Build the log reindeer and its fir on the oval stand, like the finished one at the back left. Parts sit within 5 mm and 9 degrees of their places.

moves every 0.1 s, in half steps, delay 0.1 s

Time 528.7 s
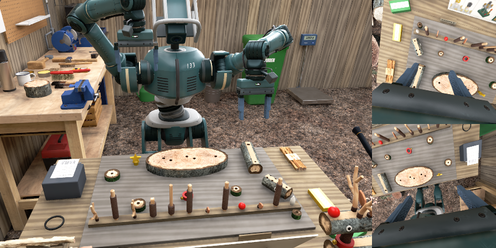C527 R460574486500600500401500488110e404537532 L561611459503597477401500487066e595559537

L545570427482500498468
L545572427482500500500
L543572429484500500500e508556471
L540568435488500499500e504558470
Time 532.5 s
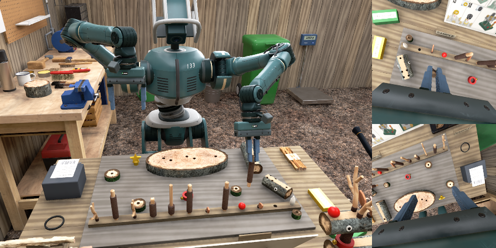C527 R454601454500598483400500500077e401551515 L554637450506591459401500487011e595567531

R487570426482508500460 L421492571
R485568428484510500466e498544466 L421494569
R485568428484510500500e502544466 L419494568
R485570428484508500500 L421494569
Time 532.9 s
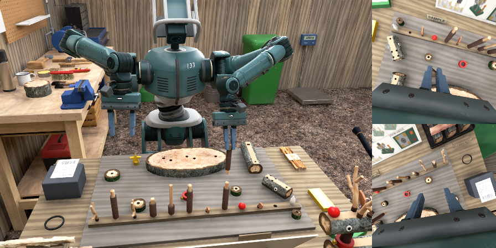C527 R451616439498596471400500507041e401560508 L536636465505591459401500487011e590561530

R487570428486508500500e512544467 L421496571
R488566432488508500500e512552465 L421496571e447466489
R488562438490506501500 L421498569
R490550452492504501500 L423498567502500500500
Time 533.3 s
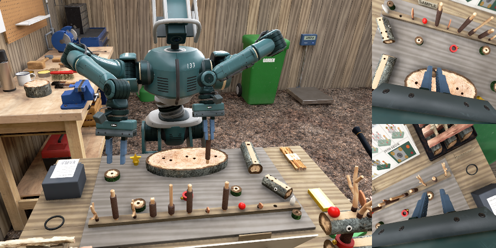C527 R448631424496593463401500512030e404570501 L519634480505591459401500487011e579555528

R494534469494502501500 L430500564
R498516486 L445502550
L464504534500500500500
R500500500 L482504516
